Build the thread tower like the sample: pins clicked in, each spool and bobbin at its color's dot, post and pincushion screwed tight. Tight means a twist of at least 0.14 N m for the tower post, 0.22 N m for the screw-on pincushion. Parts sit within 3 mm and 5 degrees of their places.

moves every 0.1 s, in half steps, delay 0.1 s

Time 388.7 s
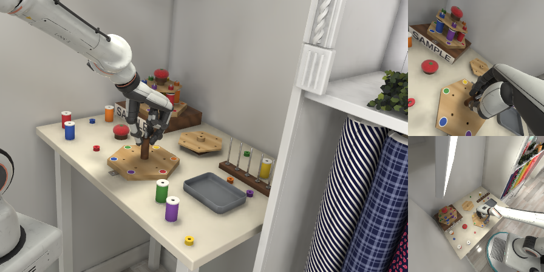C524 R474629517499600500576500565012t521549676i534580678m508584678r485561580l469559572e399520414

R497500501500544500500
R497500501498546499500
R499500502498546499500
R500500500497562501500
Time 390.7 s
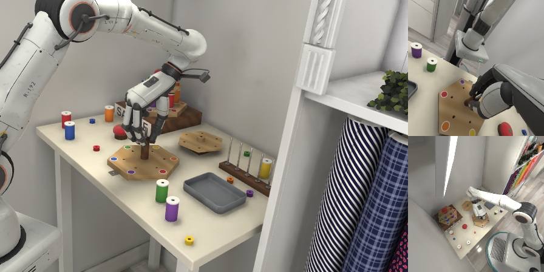C524 R475630517501600499413500450012t521548676i534580677m508584678r485561580l469559572e436539461

R499496497504532501500
hold
Rt502526491i497487495
Rt501519494i497490497m500488495r500501499
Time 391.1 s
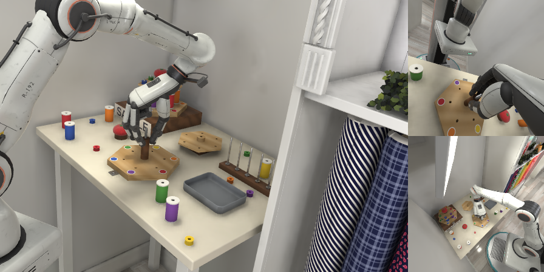C524 R474630517500600500405500469012t521548676i534580677m508584678r485561580l469559572e438537457

Rt501511497i498494498m500493497r500500499
Rt500502499i500499499m500499499r500499500
R498498499501496498500t500500499i500500499m500501500r500499500
R498498499500492500500t500499500i500501500m500501500
R501496498500482500500t500499500i500502500m500502500r500501500
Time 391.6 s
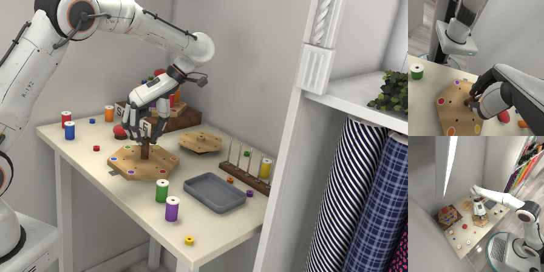C524 R474630517500600500406500467016t521546676i534582677m509586678r486560580l469559572e437537457

R501498498500462500500t500498500i500502500m500502500
R500498500500438500500t500494500i500509500m500507500r500499502l501498503
R500498500498416499500t500494500i500510500m500507499r500499505l500498505
R500500500499402497500r500496507l501496506
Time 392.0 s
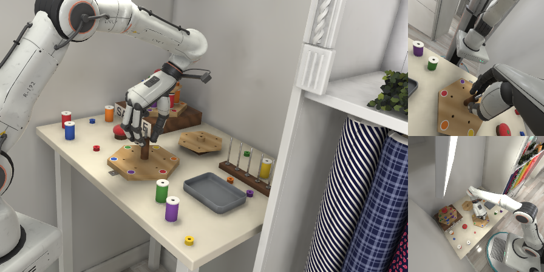C524 R475629517499600501423500436027t521542676i534588678m509591678r486560581l469558574e436538461

R499500502499396497500m500501500r500498508l501498507
R499498502496396499500r500499506
R499498502496394499500r500501505l500501504
R497498501499396497500r500500503l501500502
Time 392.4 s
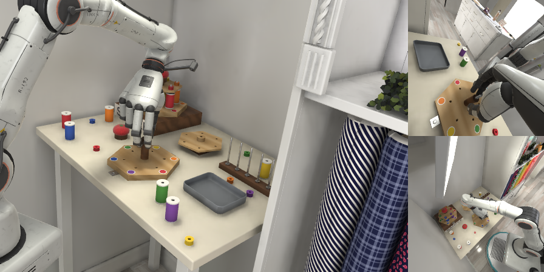C524 R475630518499600501501501400033t521539676i534593678m509594678r486558591l470555582e425534461

R496498499499396497500r500500503l501500502
R498498499499396497500
R497498501501396498500l500500501
R496498501501396498500
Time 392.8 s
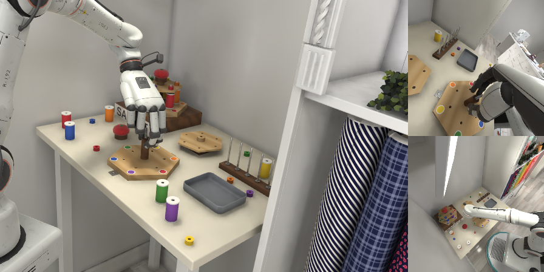C524 R475630518499600499565500424033t521539676i534593678m509594678r486557594l470555584e416528452

R494498498503398499500
R493498496503398499500
R493498496503398499500
R495498496503406499500
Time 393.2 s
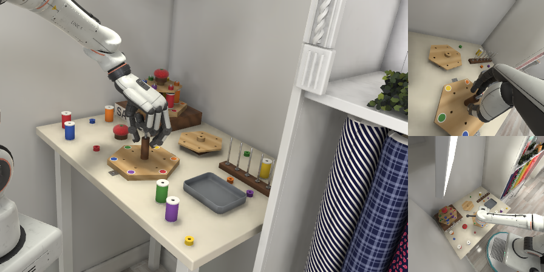C524 R474630518499600499600501491033t521539676i534593678m509594678r486557594l470555585e407521431

R497498497504424499500
R497498497504440499500
R497500497503446499500
R499498497503452499500
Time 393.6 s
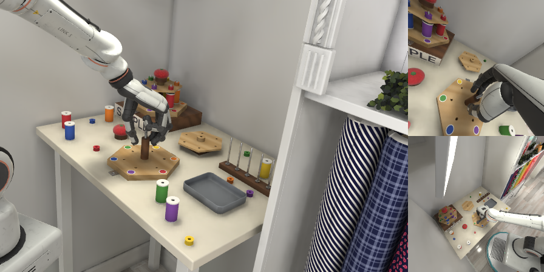C524 R473630518500600499589501545033t521539676i534593678m509594678r486557594l470555585e402520417

R501498498504460501500
R501498496502466501500
R503498497503470499500
R503498499502470501500
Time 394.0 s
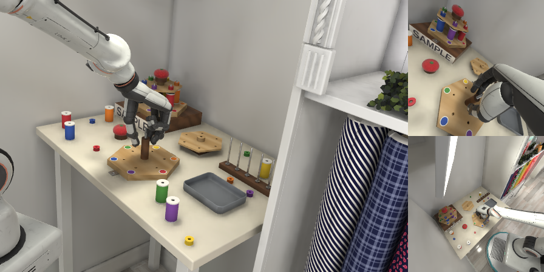C524 R473630518500600499572501570033t521539676i534593678m509594678r486557594l470555585e399520414

R501498498502470501500
R501498498502470501500
R501500496500470500500
R501500496500468500500
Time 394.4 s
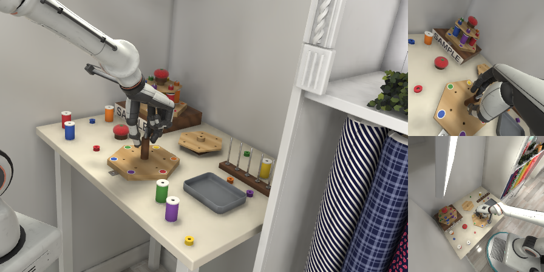C524 R473629517500600499553500585033t521539676i534593678m509594678r486557594l470555585e399520414

R501500498501466503500
R501498498501466503500
R501500498500466500500
R501500498500466500500
